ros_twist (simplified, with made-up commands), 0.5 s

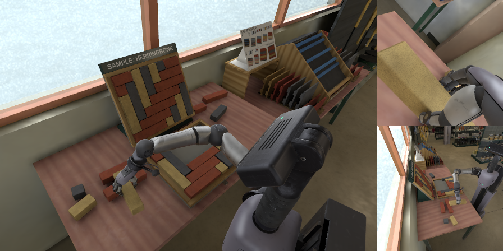R 539 41 918, 0 0 -100, 39 92 0, 43, tips 12 11 105, 17 67 105, 3 67 106, -10 67 102. Base. Camera 100 357 1720, 37 -65 -66, -84 -54 6

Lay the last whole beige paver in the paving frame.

twist: {linear: {x: 0.006, y: -0.181, z: 0.000}, angular: {x: 0.00, y: 0.00, z: 0.06}}
gripper: {position: 0.028}
thumb: {thumb_x: 0.000, thumb_y: 0.000, thumb_z: 0.000}
index: {index_x: 0.000, index_y: 0.000, index_z: 0.000}
middle: {middle_x: 0.000, middle_y: 0.000, middle_z: 0.000}
ring: {ring_x: 0.000, ring_y: 0.000, ring_z: 0.000}
cmd_vel: {linear: {x: 0.000, y: 0.000}, angular: {z: 0.000}}
